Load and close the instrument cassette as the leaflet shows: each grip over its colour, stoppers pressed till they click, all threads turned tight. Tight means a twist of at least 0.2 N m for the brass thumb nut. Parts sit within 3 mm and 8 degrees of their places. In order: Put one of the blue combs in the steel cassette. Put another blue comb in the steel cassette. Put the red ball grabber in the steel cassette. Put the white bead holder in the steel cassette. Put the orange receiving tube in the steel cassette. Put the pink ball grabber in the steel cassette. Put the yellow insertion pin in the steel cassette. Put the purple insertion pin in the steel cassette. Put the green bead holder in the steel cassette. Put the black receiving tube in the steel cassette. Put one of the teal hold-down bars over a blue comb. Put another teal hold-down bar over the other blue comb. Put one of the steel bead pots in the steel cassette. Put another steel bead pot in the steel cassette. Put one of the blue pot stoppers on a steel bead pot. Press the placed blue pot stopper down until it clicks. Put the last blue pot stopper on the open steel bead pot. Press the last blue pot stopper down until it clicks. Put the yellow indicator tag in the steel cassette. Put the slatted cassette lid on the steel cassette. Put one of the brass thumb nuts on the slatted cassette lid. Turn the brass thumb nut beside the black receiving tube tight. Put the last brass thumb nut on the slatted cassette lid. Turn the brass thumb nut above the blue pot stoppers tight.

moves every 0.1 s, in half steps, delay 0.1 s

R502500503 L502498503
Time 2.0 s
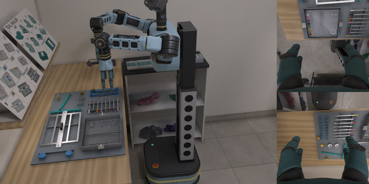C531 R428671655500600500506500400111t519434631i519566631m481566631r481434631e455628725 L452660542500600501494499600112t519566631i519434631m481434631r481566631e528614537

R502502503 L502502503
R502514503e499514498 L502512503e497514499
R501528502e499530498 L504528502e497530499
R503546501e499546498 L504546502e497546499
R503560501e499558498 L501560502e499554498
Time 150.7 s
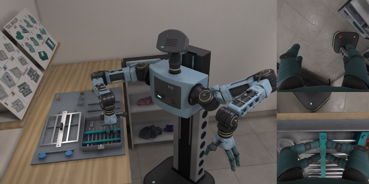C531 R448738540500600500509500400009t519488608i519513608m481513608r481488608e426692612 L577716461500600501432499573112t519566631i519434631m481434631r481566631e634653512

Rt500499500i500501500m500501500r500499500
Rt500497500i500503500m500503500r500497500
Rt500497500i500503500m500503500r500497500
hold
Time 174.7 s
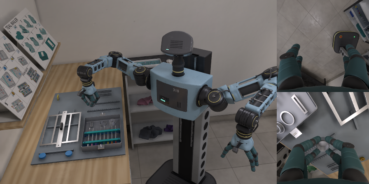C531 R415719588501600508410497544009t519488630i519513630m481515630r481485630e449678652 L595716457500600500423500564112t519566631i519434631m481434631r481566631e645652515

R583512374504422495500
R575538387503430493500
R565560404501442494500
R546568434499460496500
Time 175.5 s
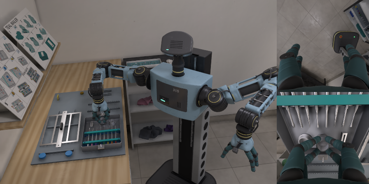C531 R432731562499599511400500491009t519488630i519513630m481515630r481485630e433685632 L595716457500600500423500564112t519566631i519434631m481434631r481566631e645652515

hold
hold
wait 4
R501500504
hold
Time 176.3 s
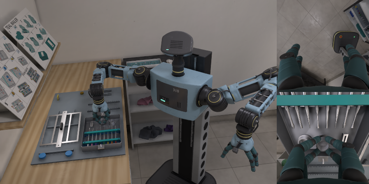C531 R432732562499599510400500491009t519488630i519513630m481515630r481485630e433685632 L595716457500600500423499564112t519566631i519434631m481434631r481566631e645652515

hold
R501498502
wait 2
R501504502
R501508502
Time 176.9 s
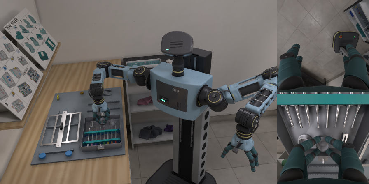C531 R432732562499599510400500491009t519488630i519513630m481515630r481485630e433685632 L595716457500600500423499564112t519566631i519434631m481434631r481566631e645652515

R501510502t499509496i501486494m501485494r501512496
R502508499
R502506499
R502506499
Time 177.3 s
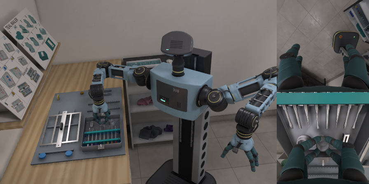C531 R432733562499599511400500491009t519488630i519513630m481515630r481485630e433686632 L595716457500600500423500564112t519566631i519434631m481434631r481566631e645652515

R501506502492500498500
R501506504486500497500
R502506506482500498500t499508497i501489496m501488495r501510496
R502504506484500499500t499506498i501491497m501490496r501508497
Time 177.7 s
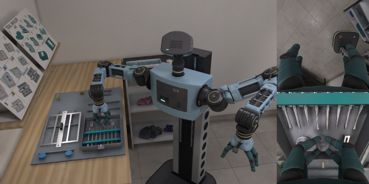C531 R432735562500600505400500491009t519488630i519513630m481515630r481485630e435684635 L595716457500600500423500564112t519566631i519434631m481434631r481566631e645652515

R501502504i501491497m501490496r501508497
R499500503494500499500i501491497m501490497r501508498
Ri501491496m501490496r501508497
R501500502i501491496m501490496r501508497
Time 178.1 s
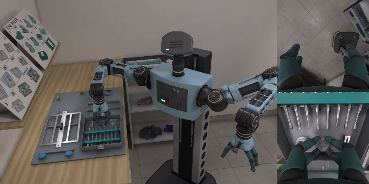C531 R432735562500600501400500491009t519487630i519513630m481515630r481485630e436683638 L595716457500600500423499564112t519566631i519434631m481434631r481566631e645652515

Ri501491496m501489496r501508497
Ri501491497m501490496r501508497
Ri501491497m501490496r501508497
Rt499505498i501493498m501492497r501506498
Rt500502499i500498499m500497499r500502499
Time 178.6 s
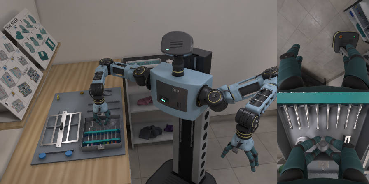C531 R432735562500600500400500491009t519487630i519513630m481515630r481485630e436683638 L595716457500600500423500564112t519566631i519434631m481434631r481566631e645652515

Rt500499500i500501500m500501500r500499500
Rt500497500i500503500m500503500r500497500
Rt500496500i500504500m500504500r500496500
hold
